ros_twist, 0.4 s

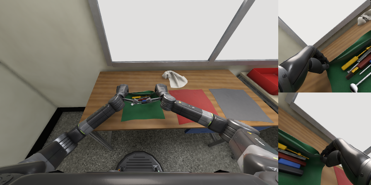R 552 -136 905, 50 2 -87, 87 3 50, 0, tips 17 35 124, 21 49 125, 4 47 125, -13 47 122, -28 81 109. L 545 94 906, 49 -3 -87, -87 6 -49, 0, tips 15 -35 125, 21 -49 125, 3 -50 125, -12 -47 122, -28 -49 109. Base. Head 0 49. Camera 73 -1 1444, 65 0 -76, 0 -100 0

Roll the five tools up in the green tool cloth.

right_twist: {linear: {x: -0.004, y: -0.001, z: -0.001}, angular: {x: 0.00, y: -0.04, z: 0.00}}
right_gripper: {position: 0.000}
right_thumb: {thumb_x: 0.000, thumb_y: 0.000, thumb_z: 0.000}
right_index: {index_x: 0.000, index_y: 0.000, index_z: 0.000}
right_middle: {middle_x: 0.000, middle_y: 0.000, middle_z: 0.000}
right_ring: {ring_x: 0.000, ring_y: 0.000, ring_z: 0.000}
right_little: {little_x: 0.000, little_y: -0.003, little_z: 0.000}
left_twist: {linear: {x: -0.004, y: 0.002, z: -0.001}, angular: {x: 0.00, y: -0.04, z: 0.00}}
left_gripper: {position: 0.000}
left_thumb: {thumb_x: 0.000, thumb_y: 0.000, thumb_z: 0.000}
left_index: {index_x: 0.000, index_y: 0.000, index_z: 0.000}
left_middle: {middle_x: 0.000, middle_y: 0.000, middle_z: 0.000}
left_ring: {ring_x: 0.000, ring_y: 0.000, ring_z: 0.000}
left_little: {little_x: 0.000, little_y: 0.000, little_z: 0.000}
cmd_vel: {linear: {x: 0.000, y: 0.000}, angular: {z: 0.000}}
head: {pan: 0.00, tilt: 0.00}
